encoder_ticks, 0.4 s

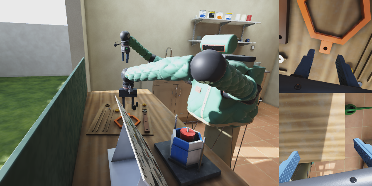R joints 132 80 -101 110 -72 116 -146, 568 -558 1175, 0 0 -100, 0 -100 0, 110. L joints 113 20 -109 104 108 -75 148, 697 -82 938, 0 0 -100, 94 -35 0, 44. Torso joints 530. Camera 991 785 1344, -37 -87 -32, -92 38 3
3549,2961,904,3305,1229,3367,383,110,3329,2273,812,3232,3282,1198,3728,44,530

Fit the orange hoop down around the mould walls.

3548,2961,903,3304,1228,3366,382,110,3311,2271,805,3234,3261,1210,3733,44,531
